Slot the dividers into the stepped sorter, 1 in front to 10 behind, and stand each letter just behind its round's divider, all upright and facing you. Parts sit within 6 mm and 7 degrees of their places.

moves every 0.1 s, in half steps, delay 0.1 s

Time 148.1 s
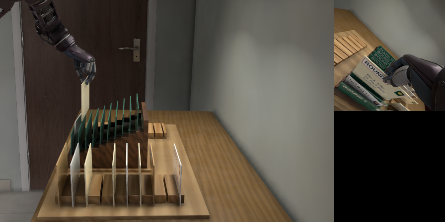C515 R435560569504600499599496511000t513534605i520545605m506544606r492535548l482535543e407486506

R500514502i498494497r500501499
R500520502
R500536502500502500500
R498552502500504502500
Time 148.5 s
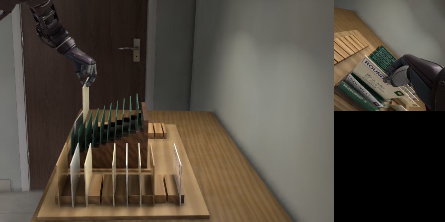C515 R435562569504600499599496514000t513534605i520545605m506544606r492535547l482535543e408488506

R498566502500506504500e523530523
R500574502500506504500
R500570502500504502500
R498560500500504502500
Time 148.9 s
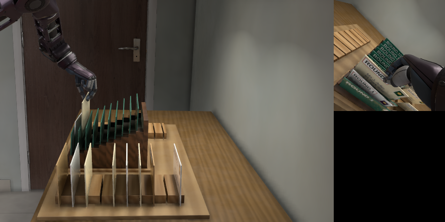C515 R435573569502600499599498511000t513534605i520545605m506544606r492536547l482535543e413494511

R498542500
R498526502500502500500e514526503
R498512502e510518500
hold
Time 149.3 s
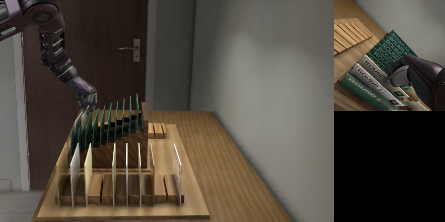C515 R435585569501600498600499509000t513534605i520545605m506544606r492536547l482535543e417502513

R498500500
hold
hold
hold
R500500502496502504500
